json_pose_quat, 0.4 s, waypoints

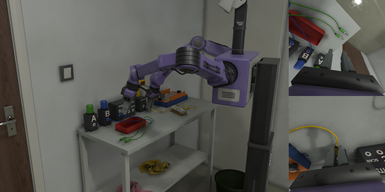R 603 -25 899, 32 -6 -95, 19 98 0, 13. L 503 412 1022, 31 9 -95, -29 96 0, 28. Camera -241 1514 1479, 48 -83 -28, -87 -49 -1
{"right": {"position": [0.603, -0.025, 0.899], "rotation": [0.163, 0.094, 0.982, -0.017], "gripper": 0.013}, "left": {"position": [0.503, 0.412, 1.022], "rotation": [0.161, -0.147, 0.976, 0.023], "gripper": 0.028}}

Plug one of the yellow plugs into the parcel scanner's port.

{"right": {"position": [0.625, -0.030, 0.899], "rotation": [0.164, 0.095, 0.982, -0.016], "gripper": 0.000}}
